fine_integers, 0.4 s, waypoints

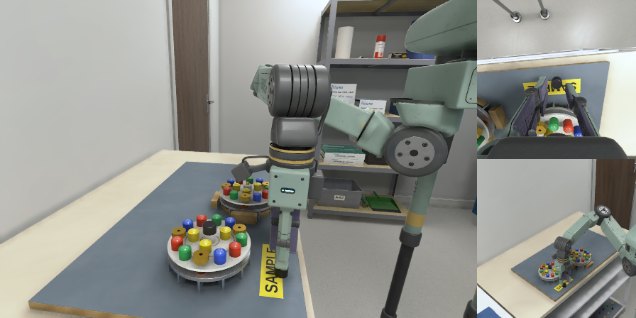R 514 242 62, 0 -1 -100, 8 100 0, 32. Base. Camera 542 596 315, 13 -95 -28, -99 -14 2
51447,24225,6208,1305,31347,-76,3193,0,0,0

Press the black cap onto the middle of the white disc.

51447,24226,5909,1293,31349,-32,3193,2,13,0
